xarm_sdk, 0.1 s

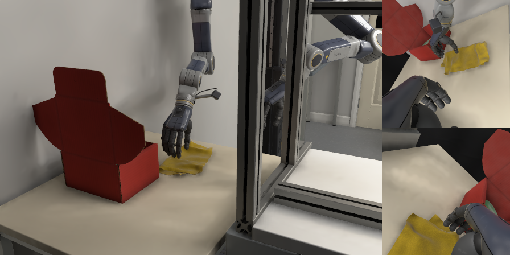R 486 -60 60, 3 1 -100, 99 14 3, 60, tips 15 9 124, 21 85 125, 4 85 125, -12 85 122, -28 86 109. L 345 173 142, 0 0 -100, -67 74 0, 39, tips 15 -20 124, 21 -74 125, 4 -74 125, -13 -75 122, -28 -76 109. Base. Camera 1452 559 549, -81 -49 -34, -51 86 -3
right.set_servo_cartesian([485.6, -59.8, 59.5, 178.1, -0.1, 98.3])
right.set_gripper_position(535)
right.move_thumb(14.6, 9.3, 124.3)
right.move_index(20.8, 84.8, 125.4)
right.move_middle(4.0, 84.7, 125.2)
right.move_ring(-12.5, 85.2, 121.8)
right.move_little(-27.6, 86.1, 109.1)
left.set_servo_cartesian([344.8, 173.4, 142.5, 179.9, 0.0, -137.9])
left.set_gripper_position(348)
left.move_thumb(14.8, -19.8, 124.1)
left.move_index(21.2, -74.1, 125.5)
left.move_middle(3.9, -74.0, 125.5)
left.move_ring(-12.7, -75.2, 121.9)
left.move_little(-28.0, -76.5, 109.2)
base.move(0.0, 0.0, 0.0)

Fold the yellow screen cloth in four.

right.set_servo_cartesian([480.4, -59.3, 54.0, 178.7, -0.1, 99.3])
right.set_gripper_position(595)
right.move_thumb(14.6, 5.7, 124.3)
right.move_index(20.8, 88.3, 125.4)
right.move_middle(4.0, 88.3, 125.2)
right.move_ring(-12.5, 88.8, 121.8)
right.move_little(-27.6, 90.3, 109.1)
left.set_servo_cartesian([345.0, 173.5, 142.4, 179.8, 0.0, -137.9])
left.set_gripper_position(345)
left.move_thumb(15.0, -20.2, 124.2)
left.move_index(21.2, -73.3, 125.4)
left.move_middle(4.0, -74.1, 125.4)
left.move_ring(-12.6, -75.3, 121.8)
left.move_little(-28.0, -76.6, 109.2)
base.move(-0.2, 0.0, 0.0)
